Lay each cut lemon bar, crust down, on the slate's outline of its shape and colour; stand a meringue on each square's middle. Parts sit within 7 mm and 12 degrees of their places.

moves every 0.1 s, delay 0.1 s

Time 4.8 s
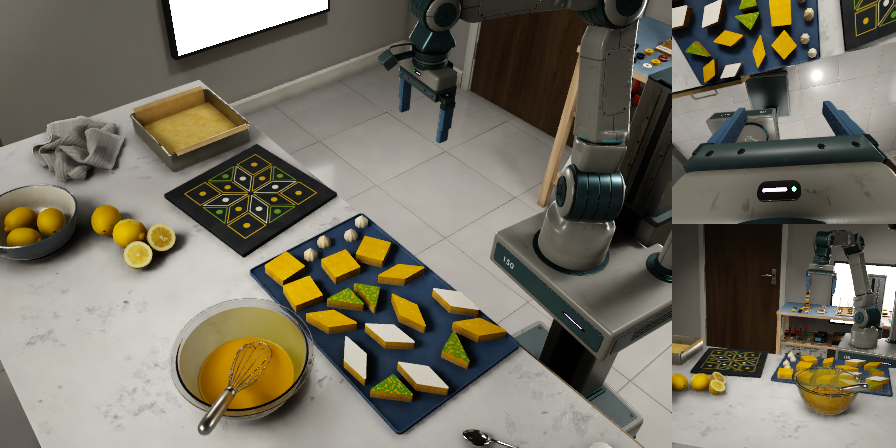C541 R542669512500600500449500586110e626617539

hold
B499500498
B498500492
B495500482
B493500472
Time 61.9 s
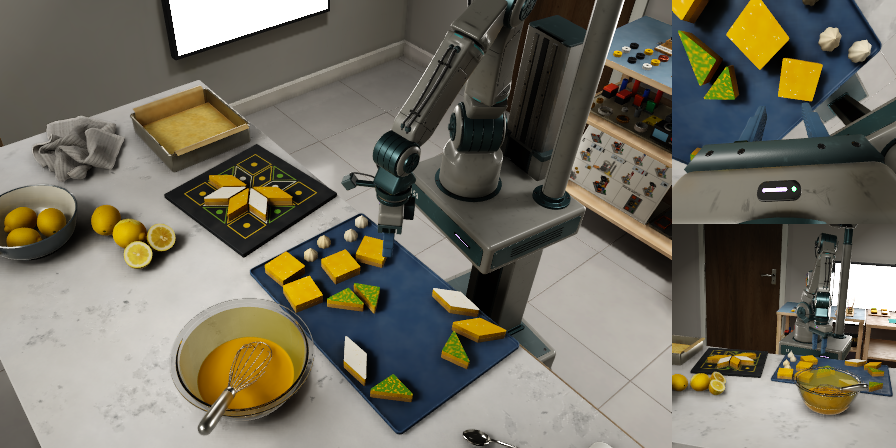C541 R531732493500600501513499599050e579617541

R545505463e519505484
R544507463500502500500
R542508464500503499500
R539507467499503499500
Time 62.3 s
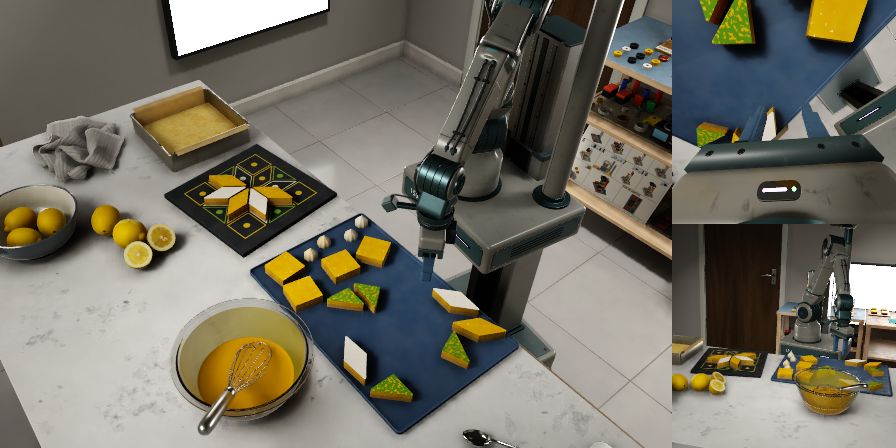C541 R550734478499600500516500599050e586619535

R530505475
R520504484500501500500
R509502492
hold
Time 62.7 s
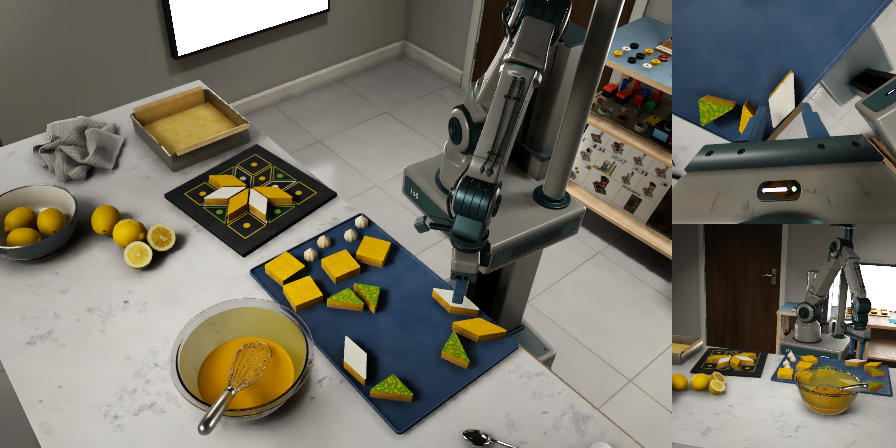C541 R563737467500600500519500598050e592622529

hold
hold
R500510501
R500519501
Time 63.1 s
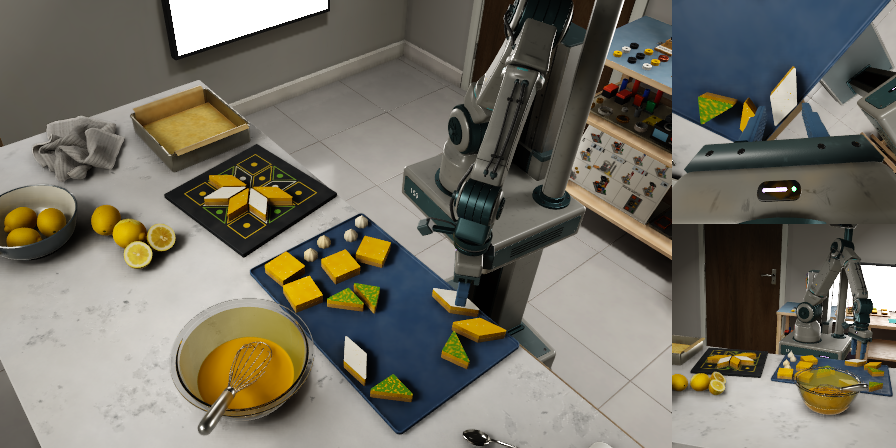C541 R564737466500600500519500598050e592623528

R500519500
R500512500
R500505501
hold
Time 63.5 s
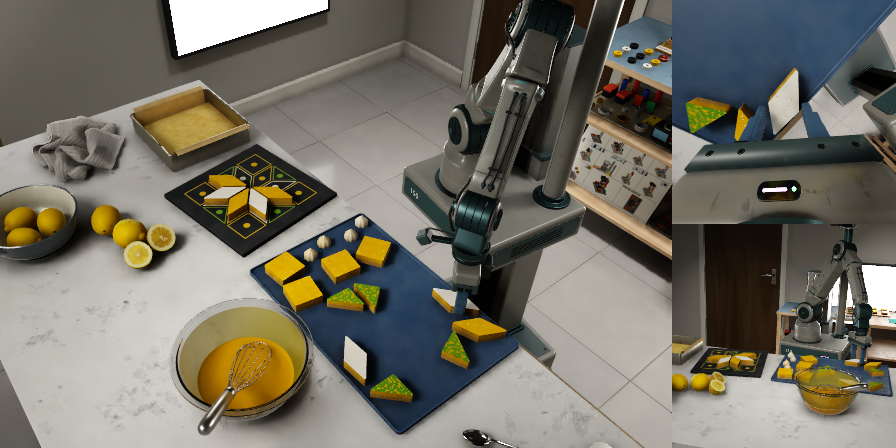C541 R564743466500600500519500598050e592625524

R500500500
R500500500500500500484
hold
hold
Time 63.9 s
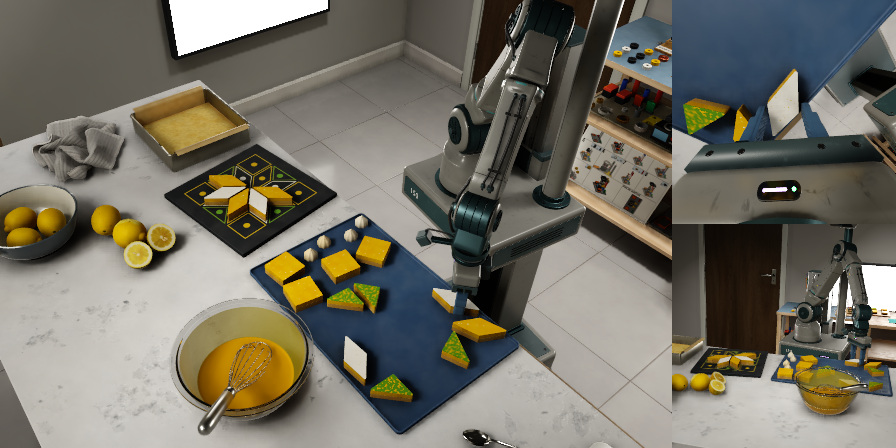C541 R564744466500600500519500598040e592625524

hold
hold
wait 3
R500487500
R499474501
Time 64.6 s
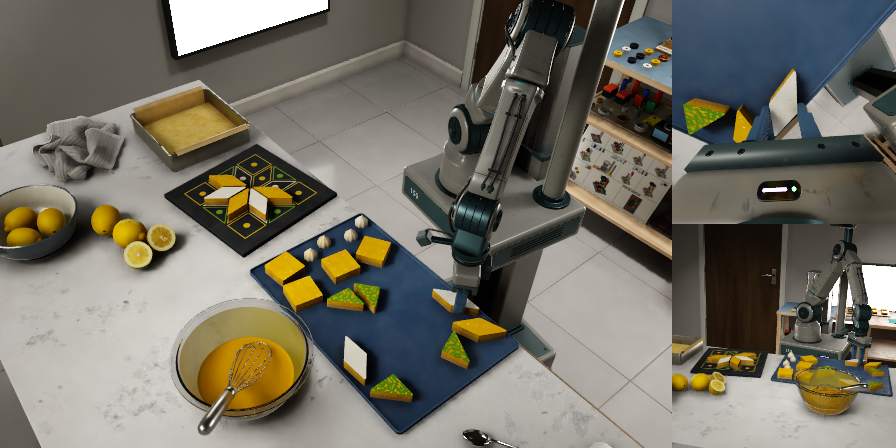C541 R564744466500600500519500598037e592625524

R495471506499499500500
R488477512500497500500
R477484522500493500500
R467489531500490500500
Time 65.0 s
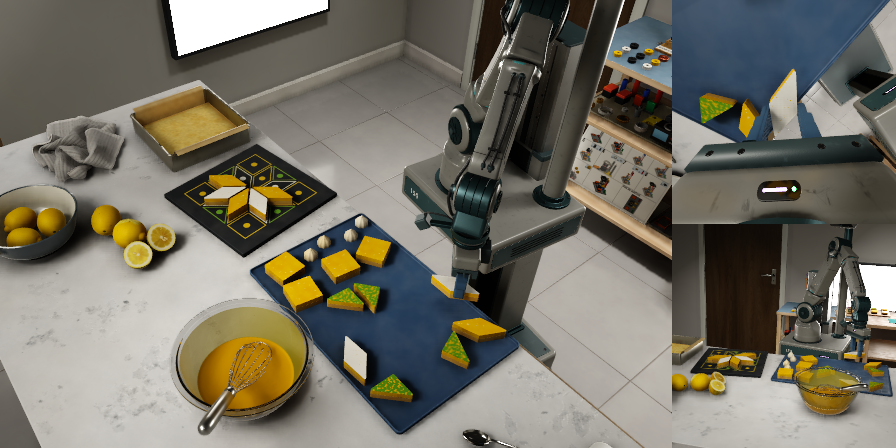C541 R562734469500600500517500599037e590621532

R461494537500489500500
R459496539500488500500
R459498539500488500500
R459498540501488500500
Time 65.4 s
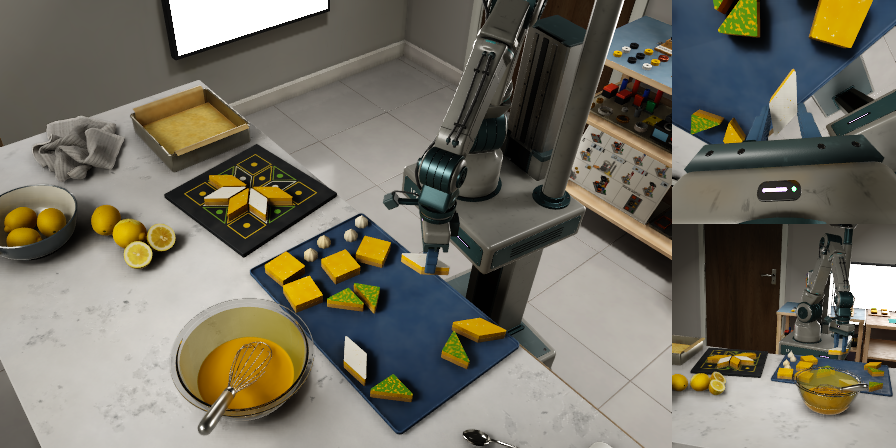C541 R547731482500600500502500600037e583617541

R459498539501488500500
R459499539501488500500
R459499540500488501500e491499507
R459500540500488501500
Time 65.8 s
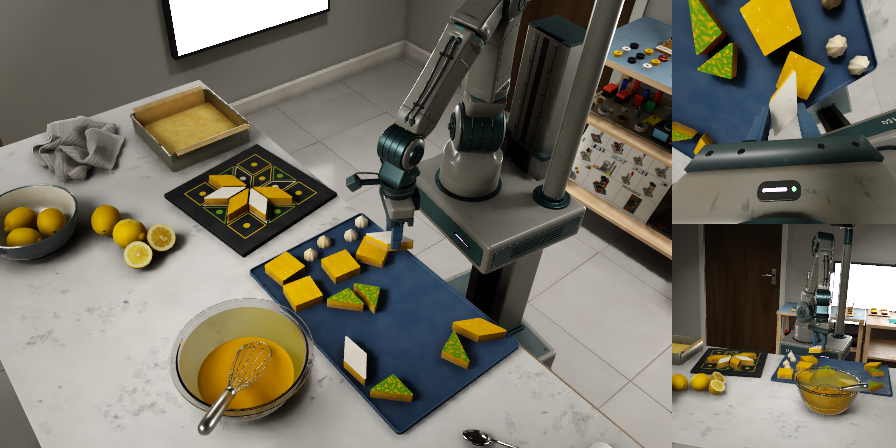C541 R530730499501600500484500599037e577616547

R460500539500488500500
R459500539501488500500
R459499539501488500500
R459499539500488501500
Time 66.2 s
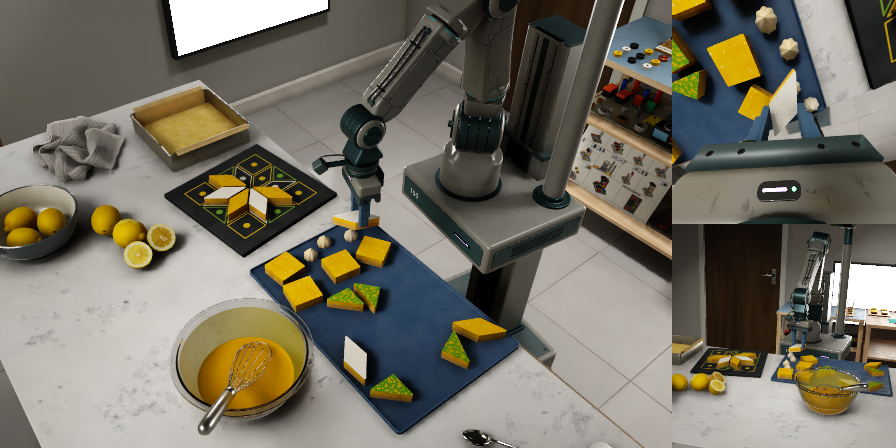C541 R512730515501600500468500595037e572616548

R459500539500488501500
R459500539501488501500
R459500539501488500500
R459501539500488500500
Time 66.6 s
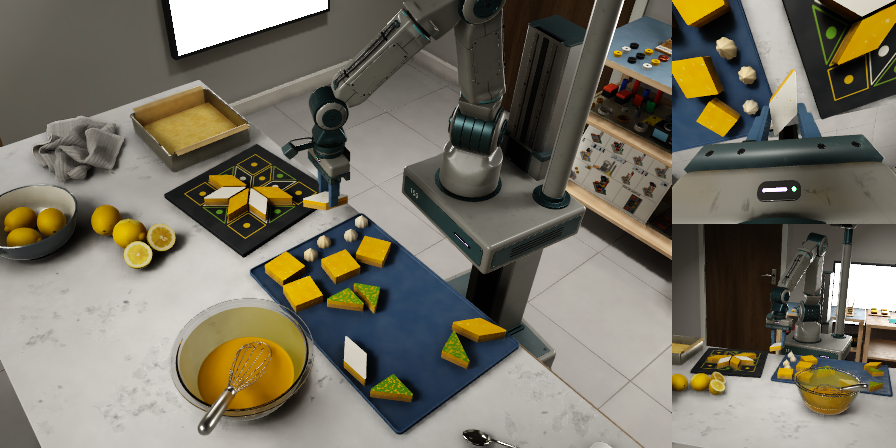C541 R495730531500600500452500588037e564618546

R459504539500488500500e469512494
R460506539500488501500e467514495
R461506538500488501500
R463505536500489500500
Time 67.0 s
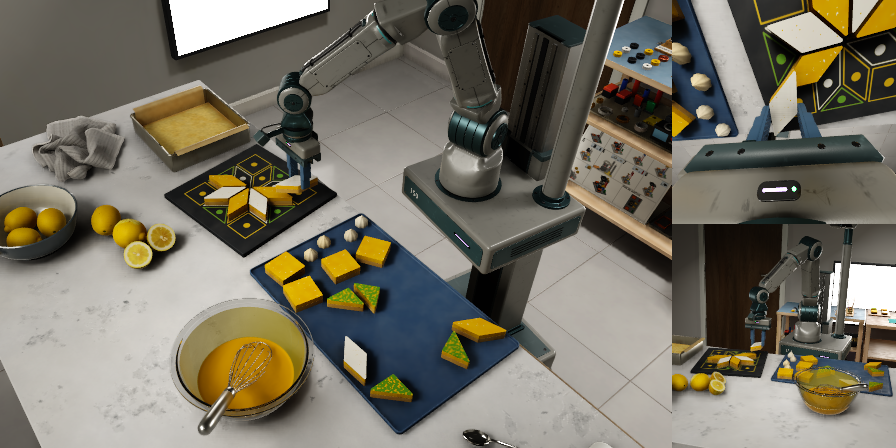C541 R478731547501600500438501578037e550623544

R472504527501491500500
R482503517501494501500
R492501507
hold
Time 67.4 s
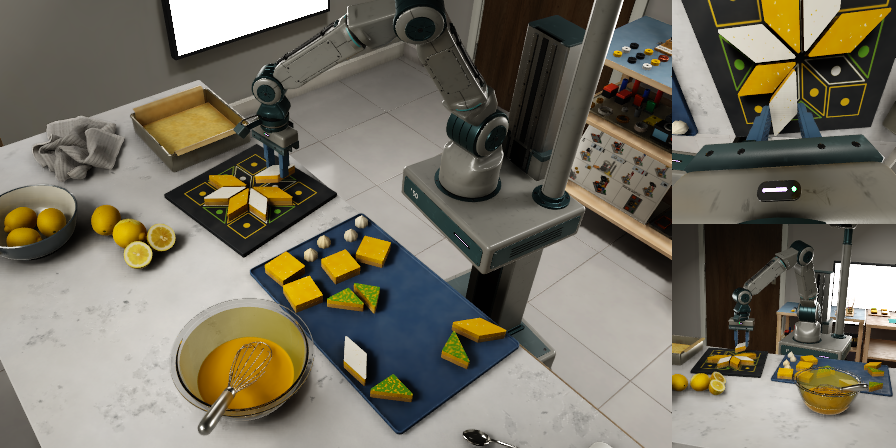C541 R466733558501600500428500570037e539627546

hold
hold
hold
hold
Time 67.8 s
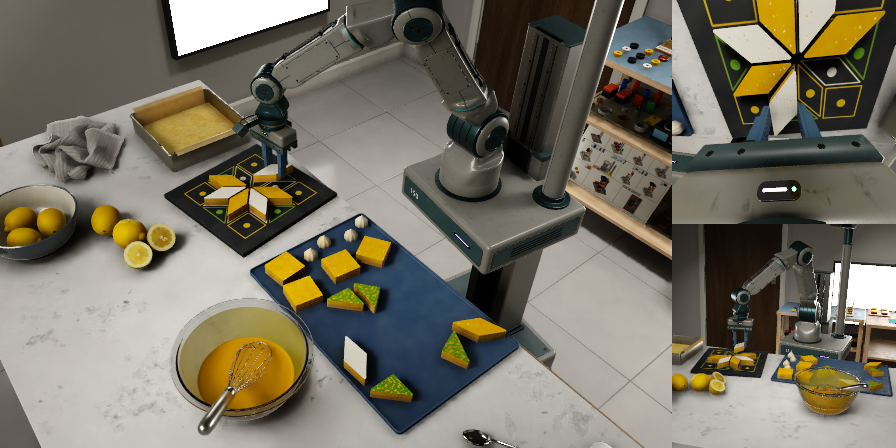C541 R466733559500600500428500569037e539628546

R500513501
R500524501500501500500
R500523501
R500513500
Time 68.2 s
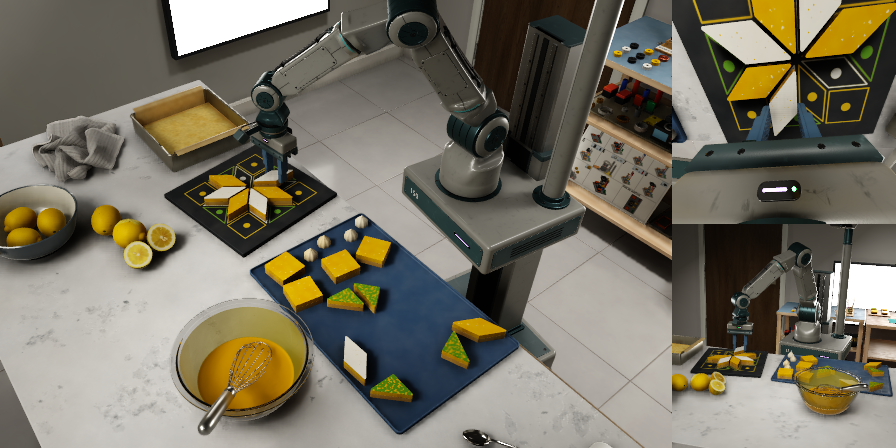C541 R465740559500600500429500570037e536629545

R501505500
R500501500500500500508
hold
hold
